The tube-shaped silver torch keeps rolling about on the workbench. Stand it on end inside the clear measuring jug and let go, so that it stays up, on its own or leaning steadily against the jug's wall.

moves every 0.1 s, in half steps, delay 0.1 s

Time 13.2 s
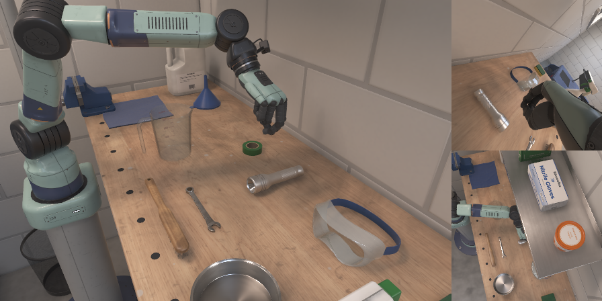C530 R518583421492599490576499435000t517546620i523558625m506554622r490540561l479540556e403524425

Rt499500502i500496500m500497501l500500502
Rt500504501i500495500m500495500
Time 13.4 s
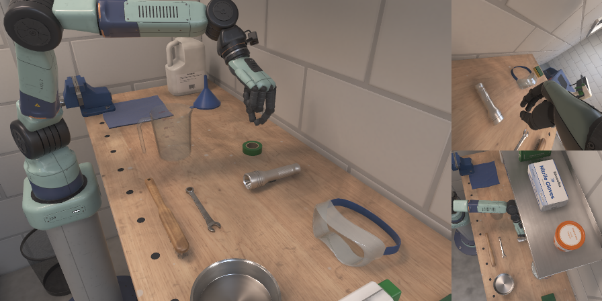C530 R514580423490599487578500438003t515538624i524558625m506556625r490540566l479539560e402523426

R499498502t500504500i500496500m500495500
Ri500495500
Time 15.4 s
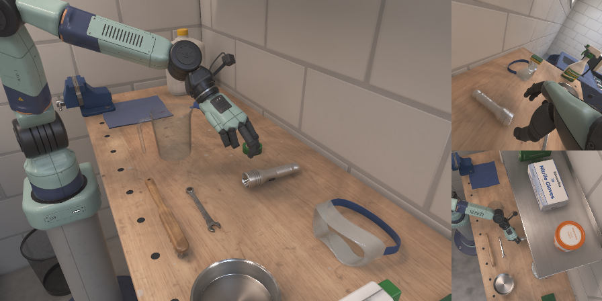C530 R506600419531594516556495417068t515505625i524588626m506588625r490540566l479539560e384516430

R494544499528524465500
R496536500525522471500
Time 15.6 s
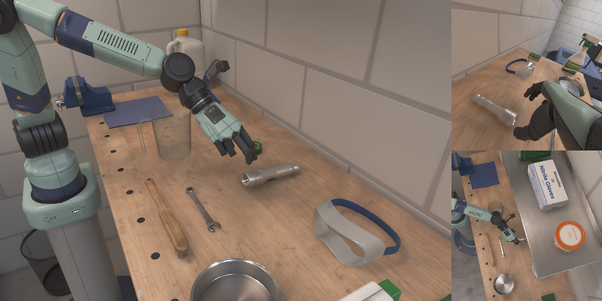C530 R506603419539590519551496414068t515505625i524588626m506588625r490540566l479539560e384516432

R499526502520516477500
R499520502514512483500
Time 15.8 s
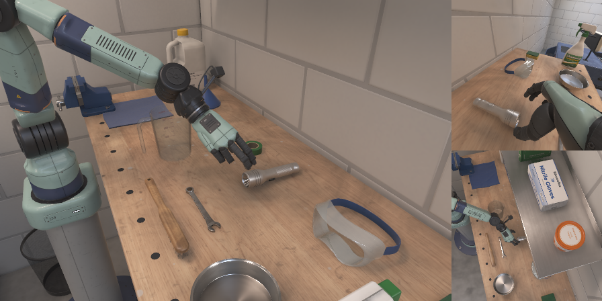C530 R506605419547585523546498411068t515505625i524588626m506588625r490540566l479539560e384515433

R500512500510508490500
R500508500506504494500
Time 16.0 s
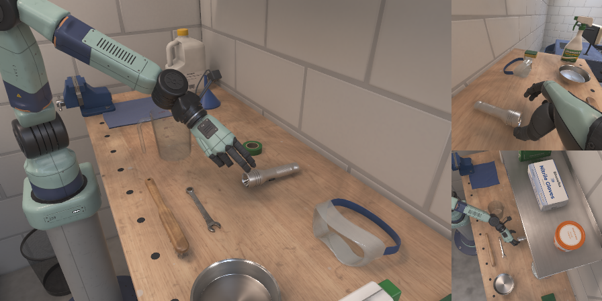C530 R506607419552582524543499410068t515505625i524588626m506588625r490540566l479539560e384515434

R500502500
hold
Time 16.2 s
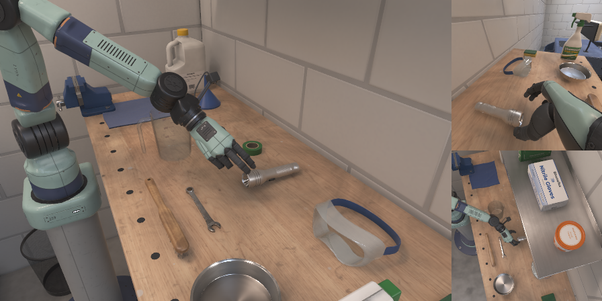C530 R506607419553581525542500409068t515505625i524588626m506588625r490540566l479539560e385515434

hold
hold
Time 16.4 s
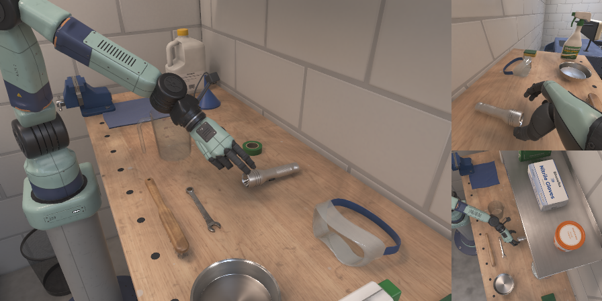C530 R506607419553581525542500409068t515505625i524588626m506588625r490540566l479539560e385515434

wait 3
R508520502t500504500i500497500m500496500
R516540504
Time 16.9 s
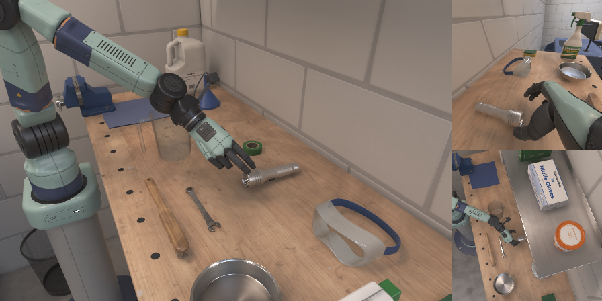C530 R506607419553581525542500409066t515506625i524587626m506587625r490540566l479539560e385515434

R525564509t500500499i500501500m501500500
R528574511t500509500i499496500m500495500r500500499l500500499
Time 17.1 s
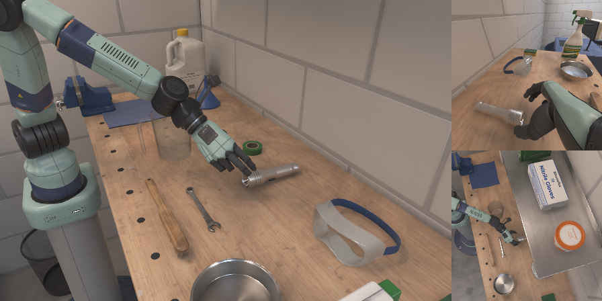C530 R508613420553581525542500409063t515508624i524587626m506585625r490540566l479539560e388516433

R526572512t500501500i500498500m500499500r500500501l501500500
R522560510t500510500i500495500m500494500r500500499l500500499
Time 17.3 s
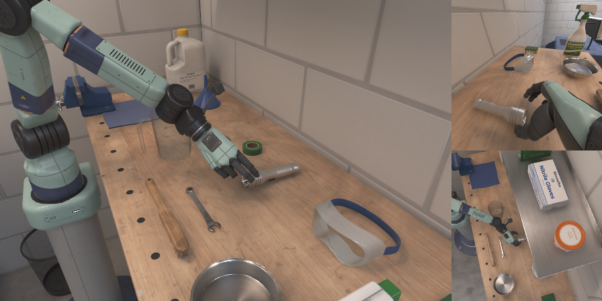C530 R510617421553581525542500409056t515512625i524584626m506583625r490540566l479539559e393519430

R516544509t500497500i500501500m500502500r500500501l500500501
R512530507
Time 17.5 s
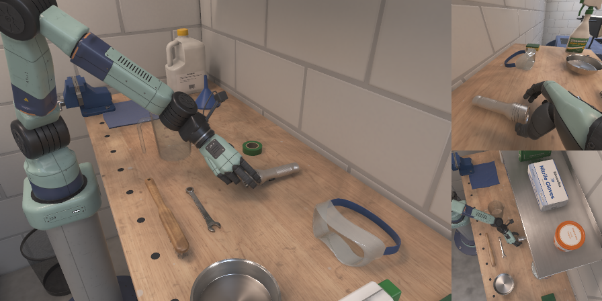C530 R511621421553581525542500409052t515515625i524583626m506581625r490540566l479539559e396520429

R507518504
hold
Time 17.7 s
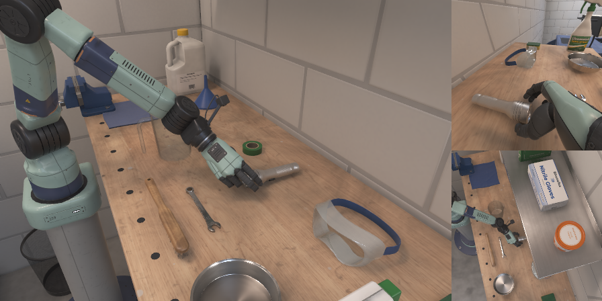C530 R512623422553581525542500409059t515510625i524584626m506584625r490540566l479539560e398521428

hold
Rl500500499
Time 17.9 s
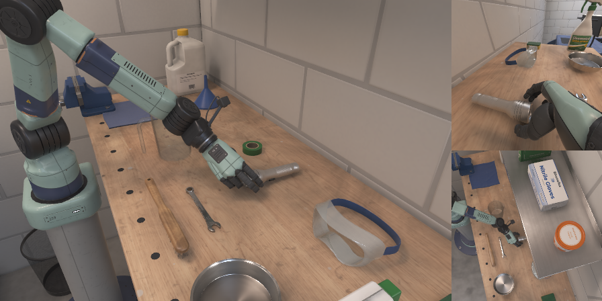C530 R512623422553581525542500409060t515509625i524585626m506584625r490540566l478539559e398521428

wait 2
Rt500505500i500496500m500495500
hold
Rm500495500
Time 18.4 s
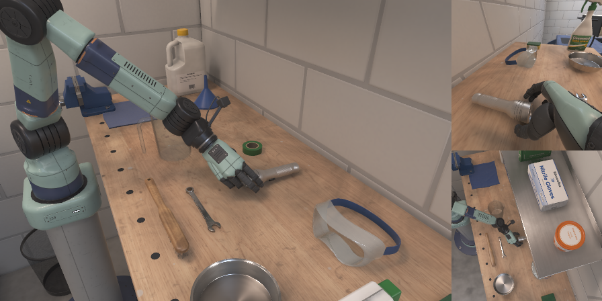C530 R512623422553581525542500409053t515513625i524582626m506581625r490540566l478539559e398521428

Rt500504500i500495500m500495500
Rt500504500m500495500
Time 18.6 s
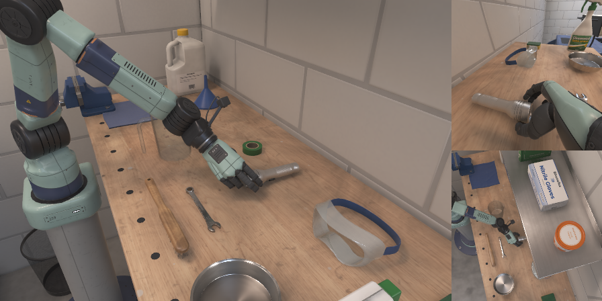C530 R512623422553581525542500409051t515514625i524581626m506579625r490540566l478539559e398521428

Rt500504500i500495500m500495500
Rt500504500i500494500m500495500
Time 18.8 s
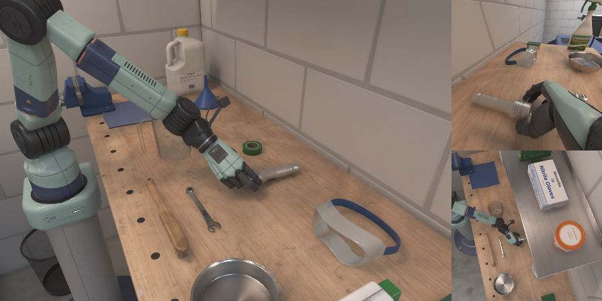C530 R512623422553581525542500409045t515517625i524577626m506576625r490540566l478539559e398521428

Rt500504500i500494500m500495500
Rt500499500i500493500m500498500
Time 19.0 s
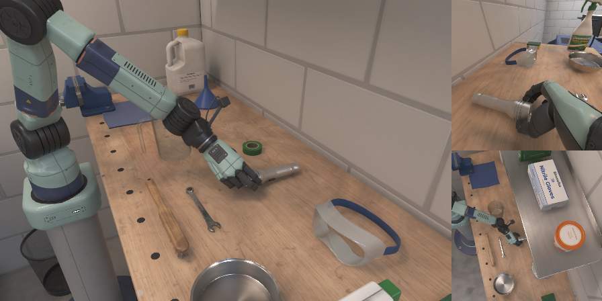C530 R512623422553581525542500409040t515518625i524573626m506573626r490540566l478539559e398521428

Rt500509499i500495499m500496499r500500499
Rt502527493i499488497m500489496r500500497l501501498
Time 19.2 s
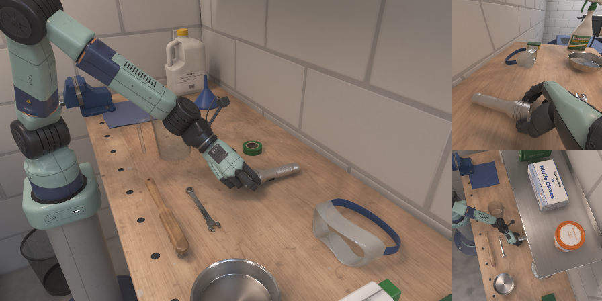C530 R512623422553581525542500409040t515517625i524572626m506572625r490540566l478539559e398521428

Rt504543484i498481494m499482493
Rt505546481i497477492m499479491r500500497l501501497
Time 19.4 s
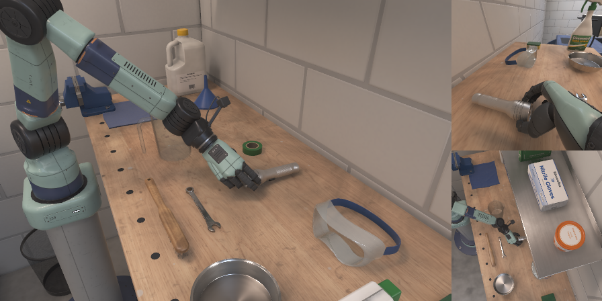C530 R512623422553581525542500409036t515521624i524572626m506572625r490540564l479540557e398521428

Rt505545481i497475492m499477491r500500497
Rr500500497l500500498
Rr500500497l500500498
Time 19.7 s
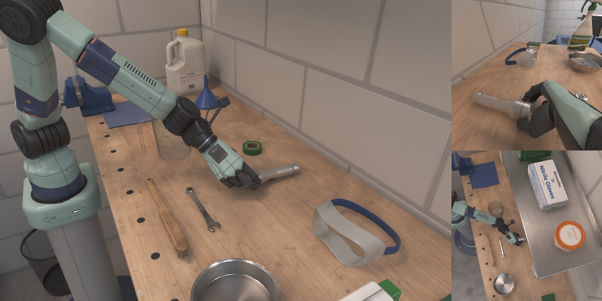C530 R512623422553581525542500409036t515521624i524572626m506571625r490540562l479540556e398521428

R500502500m499477490r500500497l500500498
hold
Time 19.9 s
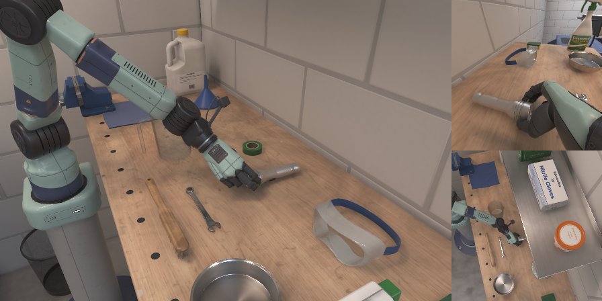C530 R512623422553581525542500409035t515521624i524572626m506571625r490540560l479540554e398521428

Rm500477490r500501497l500501498
R502496501498500504500t504541484i497477493m501479492l500501498
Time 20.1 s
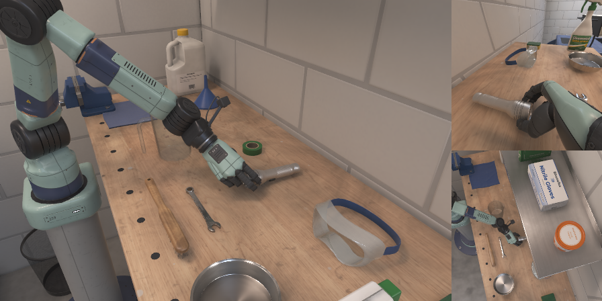C530 R512623422554581525542500409035t516521624i524572626m505571625r490540559l479540553e398521428

R504484502494500511500t504545480i497475491m500477490l500501498
R508466502488500521500r499501499
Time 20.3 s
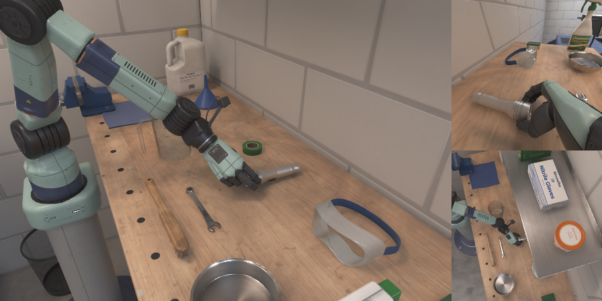C530 R512623422552582525542500409036t516521624i524571625m507571625r490541557l478541552e398521428

R514446503483500532500i497475492l500501499
R519436508480500541500r500501499
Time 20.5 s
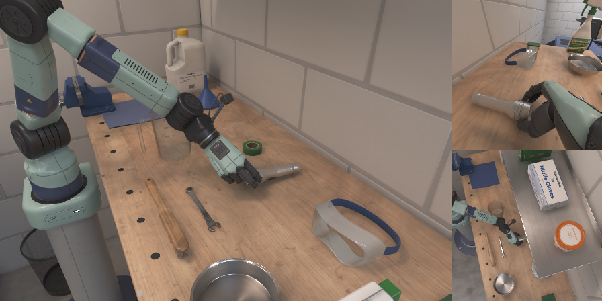C530 R513620421547586521542499409035t514521624i525571625m506571625r490541557l478542551e398521429

R522430514479498546500
R523432517479496550500t507545480r500502499
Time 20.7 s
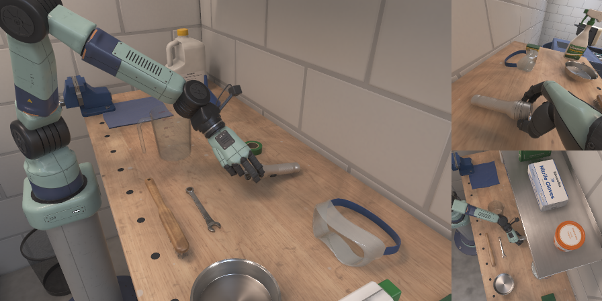C530 R515614422535593515542499409035t514521624i525571625m507571625r490542556l478542551e399521429

R524432518479492550500
R523430517479486548500
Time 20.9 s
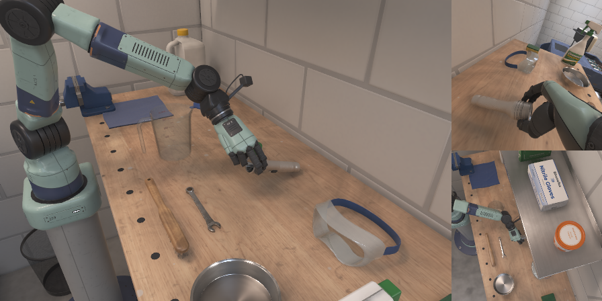C530 R516610423525596511543499410035t515521624i525571625m507571625r490543556l478542551e402523428

R517426514479480543500
R508418514479474539500
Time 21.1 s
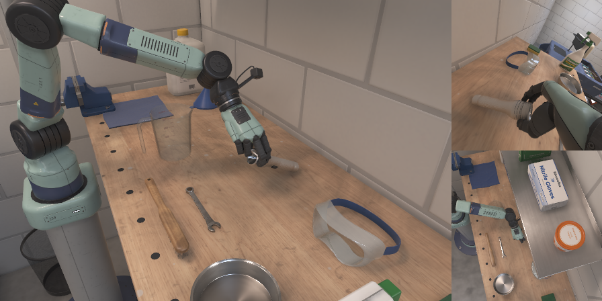C530 R517605424513599507547500412035t515521624i525571625m507571625r490543556l478542551e405524428

R499408515479468534500
R484398521478464531500
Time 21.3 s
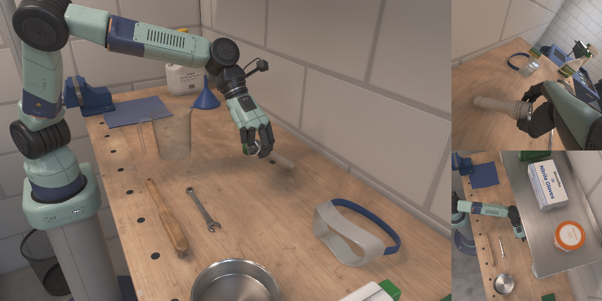C530 R516597425501600500555500416035t515521624i525571625m507571625r490543556l478542551e406525428

R468386530479462530500
R451382539478462527500
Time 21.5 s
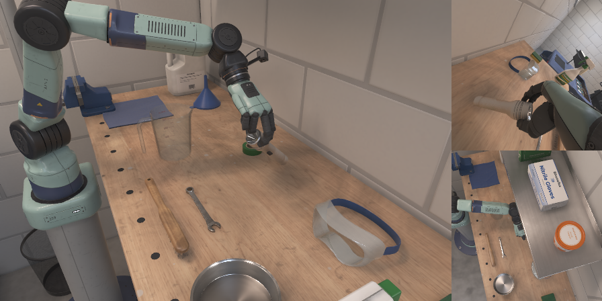C530 R514589427494600495563500422035t515521624i525571625m507571625r490543556l478542551e405524430

R436382550479464525500
R426384555479466522500
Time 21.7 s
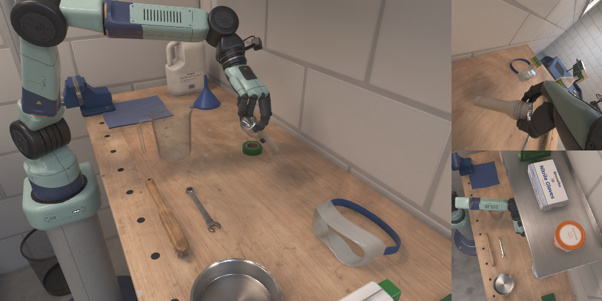C530 R510582429490599490569500427035t515521624i525571625m507571625r490543556l478542551e401521432

R419390560477466522500e427460549
R413396564478468520500
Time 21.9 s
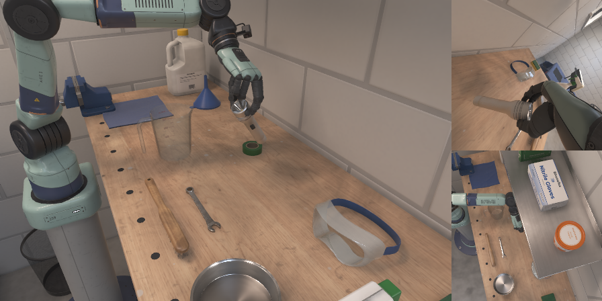C530 R504574433485597483575500433035t515521624i525571625m507571625r490543556l478542551e397519435

R406402567476468519500
R402408571477468517500t507546480i495475492
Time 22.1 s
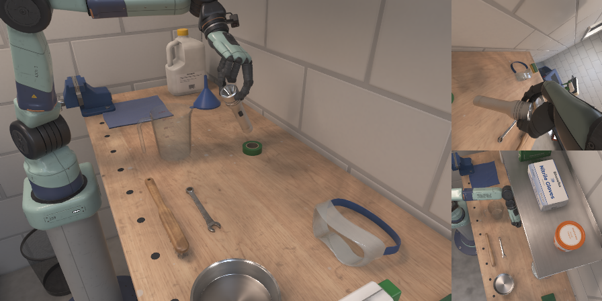C530 R498566438482595476580500440035t515521624i525571625m507571625r490543556l478542551e390516439

R398416574474466518500
R391428577473466517500
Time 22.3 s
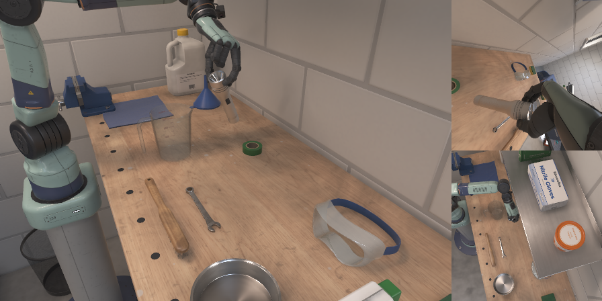C530 R490559443481593468585500447035t517521625i523571626m506571625r490543556l478542551e383513443

R388440580471464516500
R384454582469462515500
